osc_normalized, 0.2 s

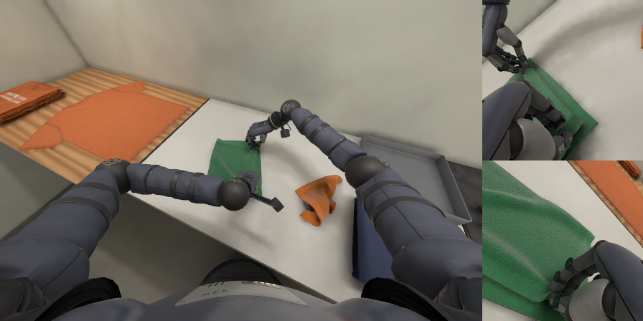R 627 -63 36, 0 6 -100, 11 99 6, 0, tips 17 42 123, 24 56 126, 5 57 126, -13 50 122, -28 52 110. L 402 -42 35, 6 -4 -100, -94 34 -7, 0, tips 15 -46 121, 17 -60 126, 3 -56 124, -13 -51 122, -28 -54 109. Base. Head 0 52. Camera 126 0 567, 62 0 -78, 0 -100 0

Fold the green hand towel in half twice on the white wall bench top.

[-0.001, -0.007, -0.008, 0.000, 0.000, 0.000, 1.00, 0.000, 0.000, 0.000, 0.000, 0.000, 0.000, 0.000, 0.000, 0.000, 0.000, 0.000, 0.000, 0.000, 0.000, 0.000, -0.001, -0.004, -0.007, 0.020, 0.001, -0.001, 1.00, 0.000, 0.000, 0.000, 0.000, 0.000, 0.000, 0.000, 0.000, 0.000, 0.000, 0.000, 0.000, 0.000, 0.000, 0.000, 0.000, 0.000, 0.000, 0.000, 0.000]
